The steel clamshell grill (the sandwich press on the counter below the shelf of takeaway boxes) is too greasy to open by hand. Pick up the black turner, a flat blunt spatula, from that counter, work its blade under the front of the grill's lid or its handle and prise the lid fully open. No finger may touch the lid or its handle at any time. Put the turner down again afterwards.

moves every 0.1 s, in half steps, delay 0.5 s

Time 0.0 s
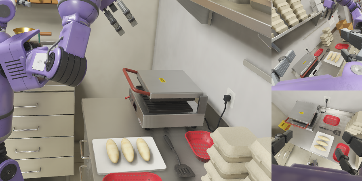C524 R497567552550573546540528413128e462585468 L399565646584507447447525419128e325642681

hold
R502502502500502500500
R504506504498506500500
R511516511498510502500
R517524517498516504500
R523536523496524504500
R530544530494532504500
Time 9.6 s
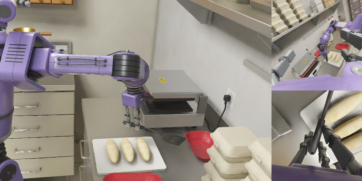C524 R514697593512599498450504413022e504600518 L399565645584507447447525419128e325642681

R400496508469488490500
R402496510467490490500e496548638
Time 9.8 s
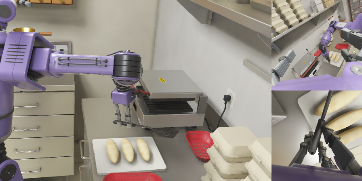C524 R503696593515598492459499409022e505601522 L399565645584507447447525419128e325642681

R405500514465490490500e481546651
R409504521465492488500e462528663
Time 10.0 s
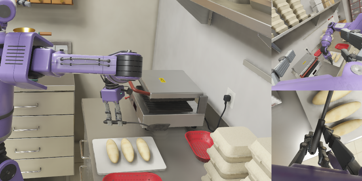C524 R491695594519597483465491407022e507604530 L399565645584507447447525419128e325642681

R414508531467490488500e442504672
R418514539467488488500e422490671
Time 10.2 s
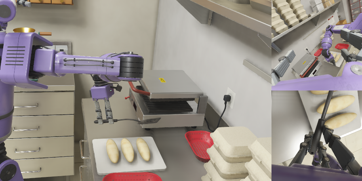C524 R480694595524593473469481407022e508610543 L399565645584507447447525419128e325642681

R425522549469486490500e403486660
R437524560473482492500e390482643
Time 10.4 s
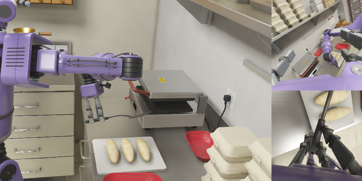C524 R470694596529588463472470409022e506615560 L399565645584507447447525419128e325642681

R456528563478482493500e395486614
R476528562484482495500e407490584
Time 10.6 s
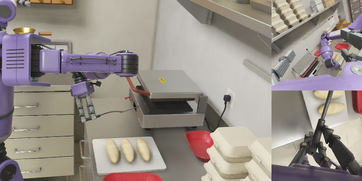C524 R460695600535581453473460412022e500616579 L399564645584507447447525419128e325641681

R501518556490484497500e431484554
R519510545494488498500e454480533
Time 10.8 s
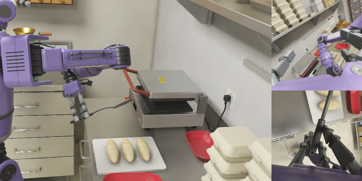C524 R452697605541573445476450417022e490614597 L399564646584507447447525419128e325642681

R522504527498494498500e477480515
R519498515e490480505
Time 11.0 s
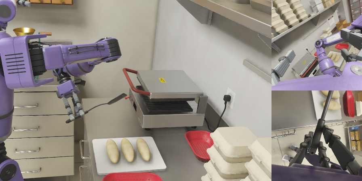C524 R447701612547566441480443420022e478613611 L399565646584507447447525419128e325642681

R512498505e498488500
hold
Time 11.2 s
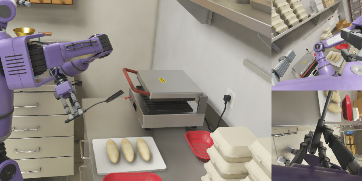C524 R447703619551562441484439422022e469612618 L399564646584507447447525419128e325641681

hold
hold
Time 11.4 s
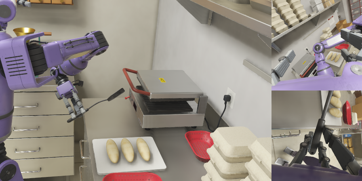C524 R449703622553561441486438423022e466610620 L399565646584507447447525419128e325642681

R506496502
R516494505
